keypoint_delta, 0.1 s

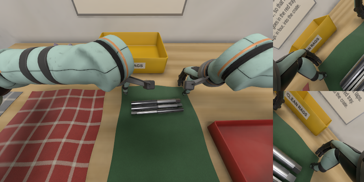R 168 274 240, -1 100 2, 0 -2 100, 30, tips 12 18 105, 18 61 106, 3 61 105. L -37 273 242, 0 100 3, 0 3 -100, 30, tips 12 -18 105, 18 -60 106, 3 -61 105. Base. Head 0 28. Camera 299, 0 77 63, 100 0 0

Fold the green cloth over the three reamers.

R501504500499499496499499505t501500500i500500500m500500500 L500504500t500500500i500500500m500500500 B500500500
